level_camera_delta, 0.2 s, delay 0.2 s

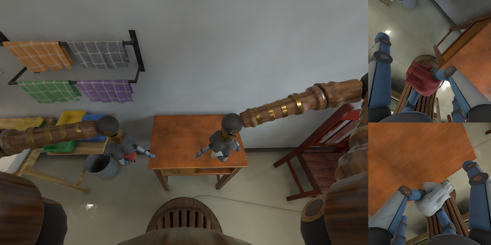R 187 740 319, 0 100 0, 17 0 -99, 10, tips 0 -16 175, 115 0 177, 0 13 174, -116 0 177. L -293 740 307, 0 100 0, 5 0 100, 11, tips 0 9 176, 129 0 171, 0 -21 175, -124 0 174. Base. Head 0 54. Camera 860, 0 82 58, 100 0 0

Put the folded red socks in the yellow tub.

R500500500500500500490t500503498i501500500m500494497r500500500 L500500500500500500489t500498499i501500500m500504498r495500497 B500517500
